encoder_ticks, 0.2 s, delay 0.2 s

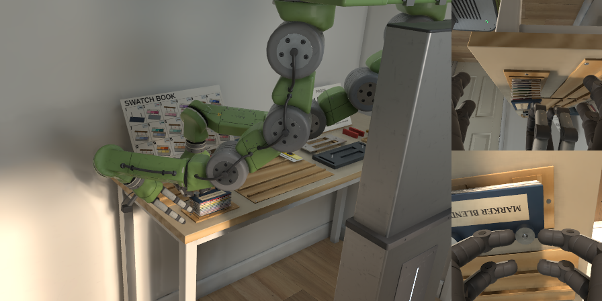R joints -50 32 12 49 140 111 106, 451 214 51, 7 -1 -100, 5 100 0, 22, tips 19 -19 131, 18 19 131, -18 19 130, -18 -18 131. L joints 42 1 34 56 144 163 -104, 409 311 60, 2 -71 -70, 100 3 0, 126, tips 18 72 147, 18 -72 147, -18 -71 147, -18 71 147. Torso joints 773. Base. Camera -591 863 711, 74 -55 -39, -58 -82 4
1485,2416,2190,2605,3647,3314,3257,22,19,-19,131,18,19,131,-18,19,130,-18,-18,131,2526,2055,2439,2683,3689,3905,867,126,18,72,147,18,-72,147,-18,-71,147,-18,71,147,773,0,0,2048

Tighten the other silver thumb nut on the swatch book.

1485,2420,2185,2603,3645,3315,3293,22,19,-19,131,18,19,131,-18,18,130,-18,-18,130,2527,2055,2439,2683,3689,3905,867,126,18,72,147,18,-72,147,-18,-71,147,-18,71,147,773,0,0,2048
